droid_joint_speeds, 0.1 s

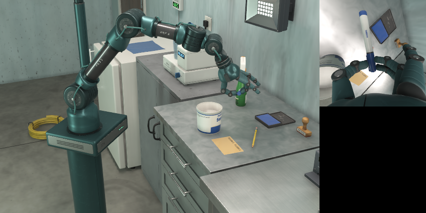R joints -4 33 74 -13 44 5, 760 110 156, 44 19 -88, 87 14 47, 14, tips 0 -20 128, 35 78 145, 12 11 131, -12 14 130, -35 78 145. Camera 1173 -1590 900, -38 82 -42, 91 41 -3

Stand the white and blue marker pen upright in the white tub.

[-0.38, -0.40, 0.36, 1.44, -0.31, -1.31, 1.00, 0.000, 0.000, 0.000, 0.000, 0.000, 0.000, 0.000, 0.000, 0.000, 0.000, 0.000, 0.000, 0.000, 0.000, 0.000]
